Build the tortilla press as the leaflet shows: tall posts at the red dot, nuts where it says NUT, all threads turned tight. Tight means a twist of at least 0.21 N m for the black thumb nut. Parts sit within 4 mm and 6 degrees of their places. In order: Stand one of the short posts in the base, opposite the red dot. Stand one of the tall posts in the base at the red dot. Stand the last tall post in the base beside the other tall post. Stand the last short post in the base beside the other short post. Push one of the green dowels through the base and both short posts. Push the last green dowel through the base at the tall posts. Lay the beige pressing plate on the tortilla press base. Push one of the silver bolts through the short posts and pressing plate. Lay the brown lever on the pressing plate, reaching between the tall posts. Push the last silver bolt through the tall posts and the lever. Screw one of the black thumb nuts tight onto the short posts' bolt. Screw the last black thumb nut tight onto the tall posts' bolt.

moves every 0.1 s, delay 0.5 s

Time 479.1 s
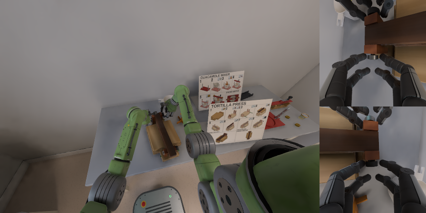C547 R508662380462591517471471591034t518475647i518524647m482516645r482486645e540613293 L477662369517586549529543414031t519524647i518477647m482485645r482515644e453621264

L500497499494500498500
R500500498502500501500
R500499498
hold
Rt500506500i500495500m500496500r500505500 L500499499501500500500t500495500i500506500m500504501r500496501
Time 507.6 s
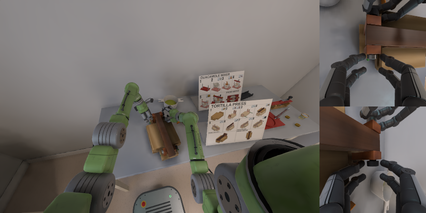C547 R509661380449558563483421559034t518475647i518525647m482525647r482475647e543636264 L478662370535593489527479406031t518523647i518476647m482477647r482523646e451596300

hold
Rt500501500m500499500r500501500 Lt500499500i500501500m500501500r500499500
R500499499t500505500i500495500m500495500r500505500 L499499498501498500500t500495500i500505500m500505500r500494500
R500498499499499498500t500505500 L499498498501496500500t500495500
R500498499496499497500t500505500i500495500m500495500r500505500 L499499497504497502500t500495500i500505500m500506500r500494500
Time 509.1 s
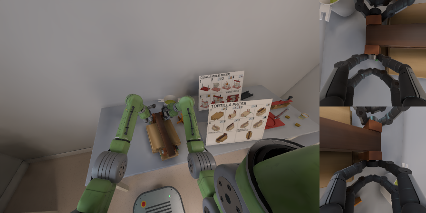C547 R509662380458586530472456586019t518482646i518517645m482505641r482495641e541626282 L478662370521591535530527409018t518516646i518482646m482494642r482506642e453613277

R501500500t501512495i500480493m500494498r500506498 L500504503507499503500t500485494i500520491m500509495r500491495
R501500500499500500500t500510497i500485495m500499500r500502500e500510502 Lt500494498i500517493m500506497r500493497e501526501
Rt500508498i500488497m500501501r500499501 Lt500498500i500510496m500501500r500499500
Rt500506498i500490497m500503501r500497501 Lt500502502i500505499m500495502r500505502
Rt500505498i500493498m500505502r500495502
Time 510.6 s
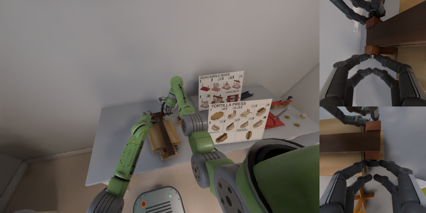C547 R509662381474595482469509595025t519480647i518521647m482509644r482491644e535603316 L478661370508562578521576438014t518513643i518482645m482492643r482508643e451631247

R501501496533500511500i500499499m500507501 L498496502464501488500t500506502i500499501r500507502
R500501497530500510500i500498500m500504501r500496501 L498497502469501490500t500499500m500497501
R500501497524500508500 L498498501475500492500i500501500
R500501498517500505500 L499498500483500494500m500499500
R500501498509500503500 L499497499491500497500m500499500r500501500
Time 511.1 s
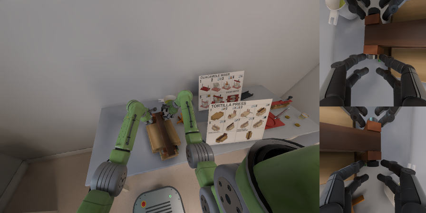C547 R509662380458586529472457586036t519475647i518527647m482520645r482480645e541623290 L478662371522591535531528409030t518523646i518477646m482482645r482518645e453618269

hold
hold
R500499499
hold
Ri500499500 Lt500499500i500501500
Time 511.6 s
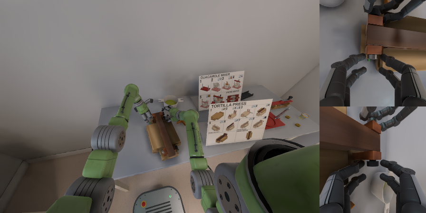C547 R509661380448560560480422560034t519475646i518525647m482525646r482476646e543637266 L478662370536593492531480407032t518524647i518476647m482477647r482523647e451597297

Rt500505500i500495500m500496500r500505500 L499500500501500500500t500495500i500505500m500505500r500495500
R500500501499501500500 L499500500503502500500t500495500
R500499501495501499500i500495500m500495500 L499500500506502502500t500495500i500505500r500495500
R499498500491501497500t500505500i500495500m500495500r500505500 L500500498510501503500t500495500i500505500m500505500r500495500
R499498500484500495500i500499500m500496500 L501500497517500505500t500490496i500514495m500513495r500487495
R499498500477500493500t500509497i500485495m500487496r500513496 L501500496525500508500t500479490i500531484m500529485r500471485
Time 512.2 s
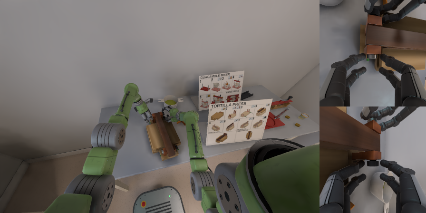C547 R509661380447559561481422559034t519475646i518525647m482525646r482476646e543638265 L478662370536593491531479407031t518524647i518476647m482477646r482523647e451595299

R499498501470500491500t500523489i500464481m500468483r500532483 L501500496532500510500t500474486i500538477m500534479r500466479
R499497501465500488500t500532481i500454469m500459472r500541471 L501500495537500511500m500524485r500476485
R499497502463500487500t500527486i500461477m500475484r500525484 L501501495539500512500t500474486i500540476m500525485r500475485
R499497502465500487500t500525488i500463480m500480489r500521488 L501501496538499512500t500474487i500539477m500524486r500476486
R499498502469500489500t500522490i500466483m500483491r500518491 L500502498534499511500i500538478m500523487
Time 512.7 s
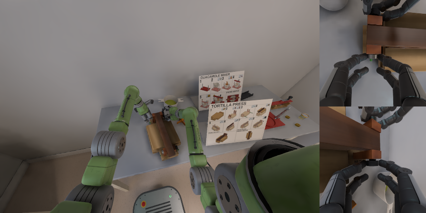C547 R509662381450568553479431569024t519481647i518520647m482519646r482482647e543635271 L478662370532595505529495405020t518517647i518482647m482485646r482515646e452602290

R500498501476501492500t500521491i500467484m500484492r500517492 L501501497527500508500t500476488i500536479m500522487r500478487
R500498500484501494500t500520491i500469485m500485492r500515492 L501501496518500506500t500477489i500535481m500521488r500479488
R500498499493500497500t500519492i500470486m500486493r500514493 L501500496509500503500t500479491i500533483m500519490r500481490
R500497498t500518493i500473488m500488495r500512494 L500500497i500532483m500518490r500482490
Rt500517494i500474489m500489496r500510495 Lt500480491i500531484m500517491r500483491
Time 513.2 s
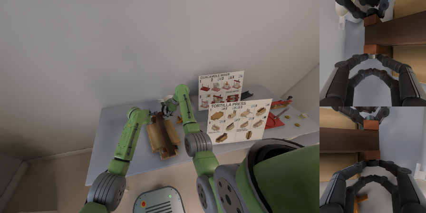C547 R509662381466594503470487595019t519483646i518518646m482505641r482495641e538613303 L478662371514578562524558422016t518515645i518483646m482495641r482505641e453623258

Rt500516494i500475490m500491496r500509496 Lt500487495i500522491m500508497r500492497
Rt501515495i500477491m500492497r500507497 Lt500493498i500513496m500500501r500500501
Rt501513495i500480492m500495498r500505498 Li500512496m500499501r500501501
Rt501510496i500483494m500498499r500502499 Lt500494498i500512496m500499500r500501500
Rt500509497i499487495m500501500r500499500 Li500510496m500499500r500501500
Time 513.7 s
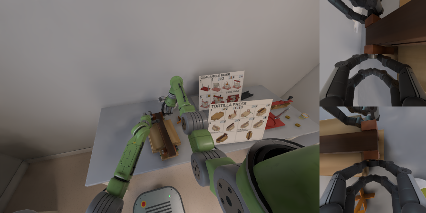C547 R510662380475594478470514594020t518482646i518518646m482506642r482495642e535600316 L478662370507559581518579441017t518516646i518483646m482495642r482505642e451630245

Rt500507498i499489496m500503501r500497501 Lt500494498m500498500r500502500
Li500509497
Ri499488496r500499500
Ri499489496m500500501 Lt500495498
Rt500503499i500495499m500499500 Lt500498499i500504499
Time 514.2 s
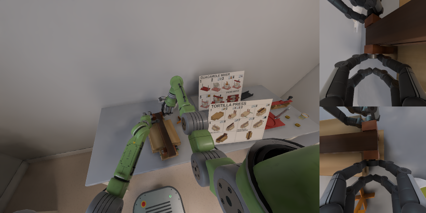C547 R510662380475594479470513595021t519481647i518518647m482507643r482494643e535600317 L478662370507559581518579441018t518517647i518483647m482493643r482507643e451630246

R500499498501500500500t500499500i500501500m500499500 L500499499499500499500t500501500i500499500
R500499498505500502500m500501499r500499500 L500499499495500498500t500501500m500499500r500501500
R500499498510501503500t500498500i500502500m500502500r500498501 L500498500490500497500t500502500i500498500m500498500r500502500
R501500497518501505500t500498500i500502500m500504500r500497501 L499498500481500494500t500502500i500498500m500497500r500503500
R501500496526500508500t500496500i500504500m500505501r500495501 L499497501472500491500t500504500i500496500m500496500r500504500
R501501495531499510500t500495500i500505500m500511502r500488502 L499497502466500490500t500505500i500496500m500491502r500509502
R501501495533500511500t500497499i500504499m500511502r500488502 L500497502464500489500m500490503r500510503
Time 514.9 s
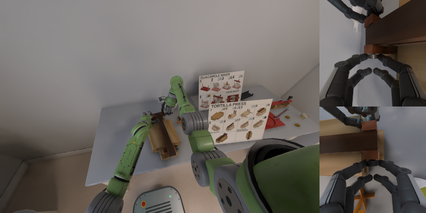C547 R510661380475595479470513595023t518480647i518519647m482509644r482492643e535601316 L478662370508559580519578441020t518518647i518482647m482491644r482509644e451630246

R501501496534500511500t500499499m500510502r500489502 L499497502464500489500t500501500m500491503r500509503
R500501497532500510500 L498498502465501489500
R500502497530500509500t500501500r500496501 L498498501468501490500
R500502497524500507500 L499497501475500492500m500498500r500502500
R501501497518500506500m500501500 L499497501482500495500
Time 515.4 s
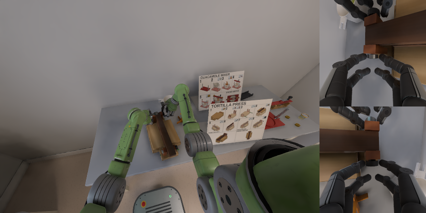C547 R509661381464592514471475592032t518475647i518523647m482514644r482487644e539617296 L478662371516583553526548416029t518522647i518478647m482486644r482514644e453620263

R501500498510500503500 L499497500490500497500
R500500498504500501500
hold
hold
hold
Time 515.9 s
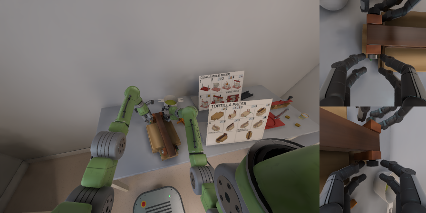C547 R509661380451565557480427565035t518475646i518525646m482524646r482476646e543634268 L478662370533594499529488405031t518523647i518476647m482478647r482522647e452598294

hold
R500500500
hold
R499500499
hold
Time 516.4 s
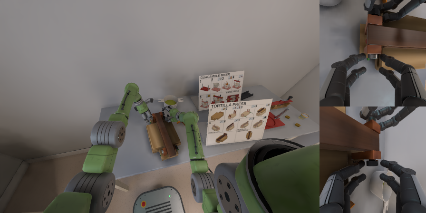C547 R510661380449558563482421558034t518475646i518525646m482524646r482475647e543636264 L478662370535593490529479407031t518523647i518476647m482477647r482523647e451593300

hold
Re500507503 Le499519498
hold
R500499499
Rt500505500i500496500m500496500r500505500 Lt500495500i500506500m500505500r500495500
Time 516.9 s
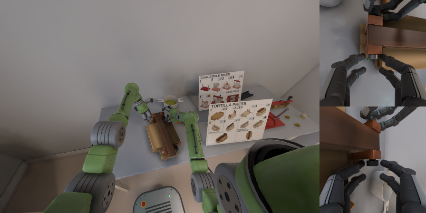C547 R509662380449558563482421558034t518475646i518525646m482524646r482475647e543636264 L478662370535593490529479407031t518523647i518476647m482477647r482523647e451593300

R500498499499500500500 L500500497
R500498499496500499500t500505500i500496500r500505500 L500500497501499500500t500495500i500506500m500505500r500495500
R500498499491500497500t500505500i500496500m500496500r500505500 L500499498502499501500t500495500i500505499m500505500r500495500e500510495
R499498500484500495500i500496500m500496500 L500499498503500501500t500494498i500510496m500509497r500491497e501515494
R499498501475499492500t501500500i500496500e498488520 L500500498505500501500t500484493i500524489m500521490r500479490e501516491
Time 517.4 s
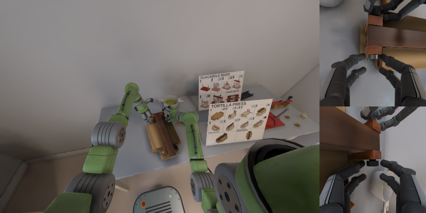C547 R509662380449558563482421558034t518475646i518525646m482524646r482475647e543638264 L478662370535593490529479407031t518523647i518476647m482477647r482523647e451595299

R498497502467499490500t500507497i500490496m500491497r500510496 L500500498507500502500t500484492i500526488m500521490r500479490
R499498504460499487500t500521490i500472487m500474487r500528486 L500499498508500503500t500490496i500518493m500508497r500492497
R499497504459500487500t500531483i500459475m500462476r500539475 L500499498508500503500t500489495i500521491m500505498r500495498
R500497502463500488500t500528486i500464480m500473484r500527483 L500499498507500502500t500486494i500525489m500509496r500490496
R500497500470500490500t500526488i500466483m500479489r500521488 L500499497506500501500i500526488m500510495r500489495
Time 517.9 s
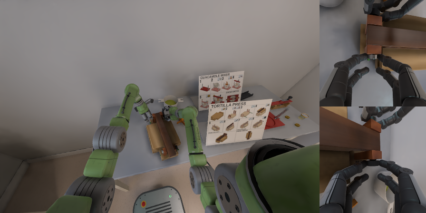C547 R509662380452571552478433571023t518481647i518521647m482518646r482483647e543636270 L478663370534594494530483406020t518517647i518482647m482486645r482514645e451599297

R500498499478500492500t500524489i500469485m500482491r500518490 L500498497504501501500t500485493i500527487m500512494r500488494
R500498498486500495500t500522490i500471487m500484492r500516492 L499498497503501501500t500484493i500529486m500513493r500487493
Rt500520491i500473488m500486493r500513493 Lt500483492i500530485m500514492r500486492
Rt500518493i500475490m500489495r500511495 Lt500481491i500532483m500516491r500484491
Rt500516494i500477491m500490496r500510496
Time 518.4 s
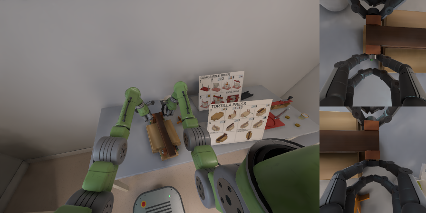C547 R510662380469595494470496595019t518483646i518518645m482506641r482496641e538613304 L479662370530595507531497405018t518516646i518482647m482494642r482506642e452606289

R500498499i500478491m500491496r500509496
Rt500514495i500480493m500493497r500507497 L499499499
Rt500512495i500483494m500496498r500504498
Rt500510496i500486495m500498499r500502499
Rt500506498i500492498m500499500r500501500 Lm500516491
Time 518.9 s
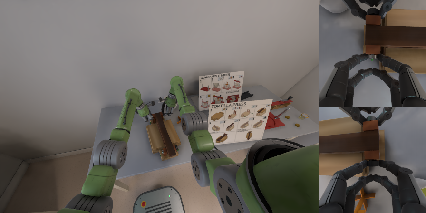C547 R510662380475594478470514594020t518483646i518519646m482507642r482496642e535602316 L479662369529595510530500405017t519516645i518483646m482494641r482505642e453608286

R500499498501500500500t500501500i500498500m500499500r500501500 Lr500484491
R500499498504500501500t500499500i500501500m500500499r500500499
R500499498508500503500t500499500m500501500r500499500
R500499497514500505500t500498499i500502499m500502499r500498499
R500500496522500507500t500498499i500502499m500502500r500497500
R501501495530500510500t500494500i500507500m500510502r500488502
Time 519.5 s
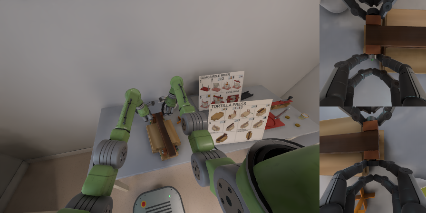C547 R510662380475594478470514594021t518482647i518520646m482508643r482495643e535602316 L479662370529595510530500405017t519516645i518483646m482494641r482505642e453607286

R501501494537500513500i500505500m500512503r500486503
R501500495540500513500t500497500i500503500m500512503r500486503
R500500495538500512500i500499500m500508502r500491502
R500501497532500510500
R500502498524500508500m500503501r500497501
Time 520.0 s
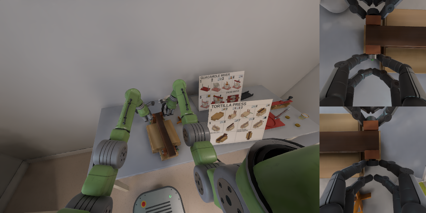C547 R510662380468595498470492595026t518479646i518522646m482510642r482493642e538612304 L478662370529595509530500405017t519516645i518483646m482494641r482505642e452607286

R500502499516500505500
R500501499508500503500
hold
Li501532483m500517491
hold
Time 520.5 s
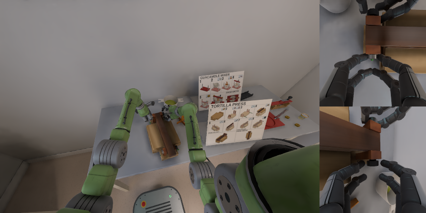C547 R510662380450566555479429567034t518475646i518525646m482523646r482477646e543636268 L478662370529595510530500405017t519516645i518483646m482494641r482505642e452607287

Rt500504500i500497500m500496500r500504500
R499499498499500499500i500496500m500495500
R499499498497500498500t500504500r500504500
R499499499493500497500t500504500i500496500m500495500r500504500
R499499500486500495500t500504500i500496500m500496500r500504500
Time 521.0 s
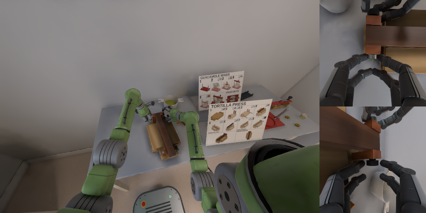C547 R510662380447558562482421559034t518475646i518525646m482524646r482476646e543638265 L478662370529595510530500405017t519516645i518483646m482495641r482505642e452607287

R498498501477500493500t500502499i500497499m500496499r500503499
R498498502469500490500t500514494i500478491m500479490r500521491 Li501532483m500516491
R499498503462500487500t500527485i500461478m500463477r500537478 Li501532483
R499498502460500486500t500531482i500457472m500461473r500539473 Li501532483
R499498502463500487500t500529484i500460476m500473482r500527482 Li501532483
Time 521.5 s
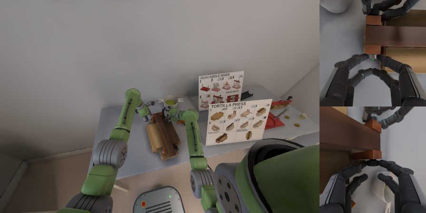C547 R509662380449565557479427565024t518481646i518521646m482519646r482480646e543636267 L478662370529595510530500405017t519516645i518483646m482495642r482505642e452607287

R499497501469500489500t500529485i500460477m500474484r500527483 Li501532483
R500498499477500492500e490463548 Li501532483
R500498498485500495500t500528486i500461478m500475485r500526484 Li501532483
R500498498493500498500t500527487i500462479m500476485r500525485 Li502532483
Rt500526488i500463480m500477486r500524486 Li502532483
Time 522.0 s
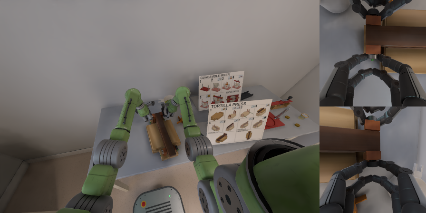C547 R509662380465594507470481594019t518483645i518518645m482504640r482494640e539618296 L478662370529595510530500405017t519516645i518483646m482495642r482505642e452607287

Rt500524488i500465481m500479487r500522487 Li502532483
Rt500523489i500467483m500481489r500520488 Li502532483
Rt500521490i500469485m500483491r500518490 Li502532483
R500499499t500521491i500470486m500484491r500517491 Li502532483
R500498499t500520491i500471487m500485492r500516491 Li502532483
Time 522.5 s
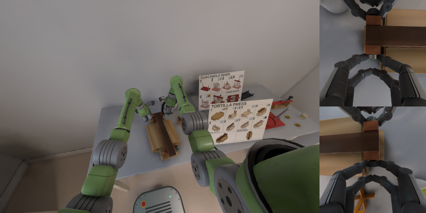C547 R509662379475594478469514594019t518483645i518518645m482504641r482494641e535601316 L479662370529595510530500405017t519516645i518483646m482495642r482505642e453607286

Rt500519492i500472487r500515492 Li502532483
R500498498i500473488m500486493 Li502532483
Rt501518492m500487493r500514493 Li502532483
Rt501518493i500474489m500488494r500513494 Li502532483
Rt500515494i500478492m500490495r500511495 Li502532483
Rt500506498i500491497m500496498r500505498 Li502532483
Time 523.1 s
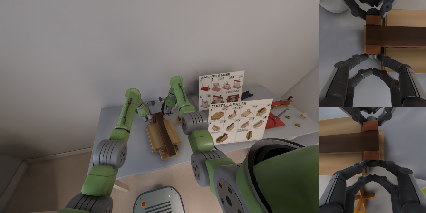C547 R509661380475594478469514594020t518483646i518519645m482504641r482494642e535601316 L479662370529595510530500405017t519516645i518483646m482495642r482505642e452607286

R500499498502500500500t499500500i500501500m500501500r500500499 Li502532483
R500499498506500501500t500499500r500499500 Li502532483
R500499497510500503500t500499500i500501500m500501500r500498500 Li502532483
R501499496518500506500t500498500i500501500m500502500r500498500 Li502532483
R501500496527500509500t500496499i500504499m500505500r500495500 Li502532483
R500501495534500512500t500494500i500506500m500513503r500489502 Li502532483
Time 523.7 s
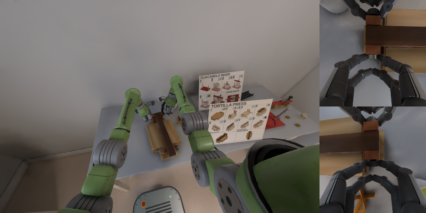C547 R509661380475594478469513594021t518482646i518519646m482505642r482493642e535601316 L479662370529595510530500405017t519516645i518483646m482495642r482505642e452607286

R500501494539500513500t500496500m500514503r500487503 Li502532483
R501501495539500513500i500502501m500512504r500489504 Li502532483
R501501496535500511500i500499500m500508502r500493502 Li502532483
R501501497528500509500i500499500r500496501 Li502532483
R500501498521500507500i500499500 Li502532483
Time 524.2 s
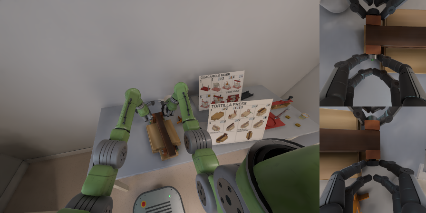C547 R509661380465593509470479593028t518478646i518523646m482509642r482489643e538613301 L478662370529595510530500405017t519516645i518483646m482495642r482505642e452607286

R500501499512500504500 Li502532483
Li502532483
Li502532483
Rm500501500 Li502532483
Rt500501500i500499500m500499500r500501500 Li503532483
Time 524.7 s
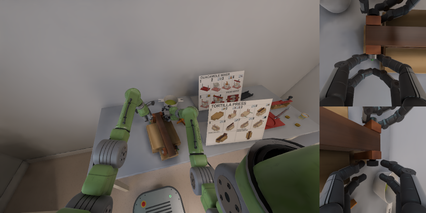C547 R510661380449564558479426564034t518475646i518525646m482524646r482476646e543634269 L478662370529595510530500405017t519516646i518483646m482495642r482505642e452607287

Rt500504500i500496500m500496500r500504500 Li503532483
R499500499498500500500 Li503532483
R499500499494500498500t500504500i500496500m500496500r500504500 Li503532483
R499498500490500497500t500504500i500496500m500496500r500504500 Li503532483
R499498501482500494500t500504500i500496500m500496500r500504500 Li503532483
R499498501473500491500i500499500 Li503532483
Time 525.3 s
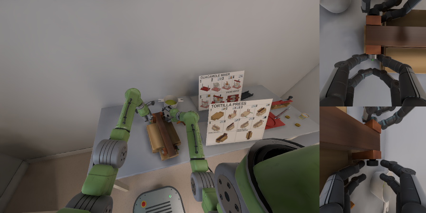C547 R509661380448559562481421559034t518475646i518525646m482524646r482476646e543636265 L478662370529595510530500405017t519516646i518483646m482495642r482505642e452607287

R499498502465500489500t500511495i500482493m500484493r500517493 Li503532483
R499498503461500487500t500526487i500462480m500465480r500535480e489458574 Li503532483
R499497502461500487500t500532481i500454470m500459471r500541471 Li503532483
R499497502465500488500t500529484i500459475m500473482r500527482 Li503532483
R500497500473500490500t500528486i500461478m500476486r500525485 Li503532483
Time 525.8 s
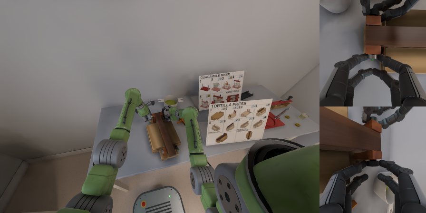C547 R509662380451570552478432570024t518481646i518521647m482519646r482481646e543633272 L478662370529595510530500405017t519516645i518483646m482495642r482505642e452607287

R500497499481500493500t500526487i500463480m500478488r500522487 Li503532483
R500498498489500496500t501525488i500464481m500479488r500521488 Li503532483
Rt501523489i500466483m500480489r500519489 Lt499481491i503532483
Rt500522490i500468484m500482490r500518490 Li503532483
Rt500521491i500469485m500483491r500517491 Li503532483
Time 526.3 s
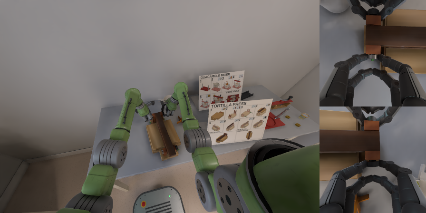C547 R509662380468595496470494595019t518483645i518518645m482505640r482495640e538611305 L478662370529595510530500405017t519516645i518483646m482495642r482505642e452607286

Rt500520491i500470486m500484492r500516492 Li503532483
Rt500517493i500474489m500487494r500513494 Li503532483
Rt500508497i500489496m500494497r500506497 L499499499500500500500i503532483
R500498498502500501500t500500499i500501500m500500499r500500499 Li503532483
R500499498506500502500t500499500m500501500r500499500 Li503532483
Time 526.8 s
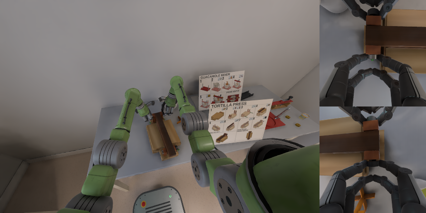C547 R509662379475594478470514594019t519483645i518518646m482505641r482495641e535601316 L479662370529595510530500405017t518516645i518483646m482495642r482505642e453607286

R500499497510500503500t500499500i500501500m500501500r500499500 L500498498i503532483
R500499497518500506500t500498500i500502500m500502500r500498500 Li503532483
R501500496527500509500t500496500i500504500m500505500r500495500 Li503532483
R501501495534500511500t500494500i500505500m500512502r500488502 Li503532483
R501501494539500513500i500503500m500514503r500487503 Li503532483
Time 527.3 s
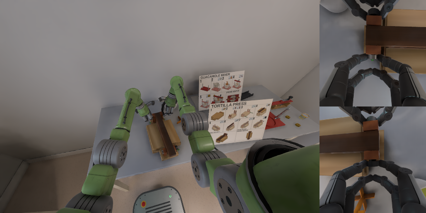C547 R509661380474594479470512594022t518482646i518519646m482506642r482494642e535601315 L479662370529595509530500405017t518516645i518483646m482495642r482505642e453607286

R500501495539500513500t500498501m500512504r500488504 Li503532483
R500501496536500511500m500508503r500492503 Li503532483
R500501497528500509500 L499499499i502532483
R501501498521500507500 Li502532483
R501501499512500504500 Li502532483
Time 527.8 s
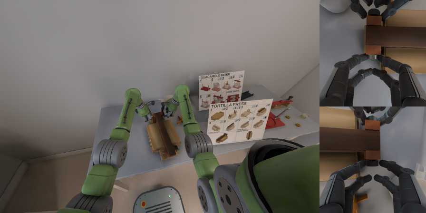C547 R509662380463591516471473592031t518477646i518524646m482511642r482488642e540619294 L479662370529595509530500405017t518516646i518483646m482495642r482505642e453607287

Rm500501500r500499500 Li502532483
Li502532483
Li502532483
Rt500503500i500499500m500499500r500502500 Li502532483
R499499498t500506500i500496500m500495500r500505500 Li502532483
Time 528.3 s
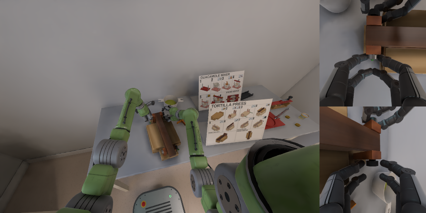C547 R509661380448562560480424562034t518475647i518525646m482524646r482476647e543636266 L478662370529595509530500405017t518516646i518483646m482495642r482505642e452607287

R499499498499500499500 Lt501481491i502532483
R499499499494500498500t500506500i500496500m500495500r500505500 Li502532483
R499498499489500497500i500496500m500495500r500505500 Li502532483
R498498500481500494500t500504499i500495499m500495499r500505499 Li502532483r500483490
R498498501473500491500t500517492i500477490m500478490r500522490e496480547 Li502532483m500517491
R499498502466500489500t500526486i500463480m500466480r500534480 Li502532483
